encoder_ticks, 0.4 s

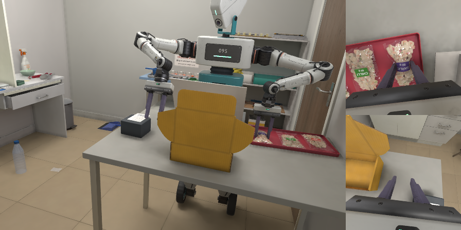R joints 102 43 -116 94 71 -55 -118, 620 -241 140, 49 -1 -87, -3 -100 0, 50. L joints 73 68 -100 128 66 -73 66, 329 275 20, 4 0 -100, 4 -100 0, 50. Torso joints 386. Base. Camera 1628 119 531, -91 -24 -33, -28 96 6
3213,2534,730,3119,2857,1420,704,50,2874,2826,912,3508,2800,1214,2802,50,386,0,0,2048

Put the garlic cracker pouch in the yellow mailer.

3213,2534,730,3119,2857,1420,704,50,2874,2826,912,3508,2800,1214,2802,31,386,0,0,2048
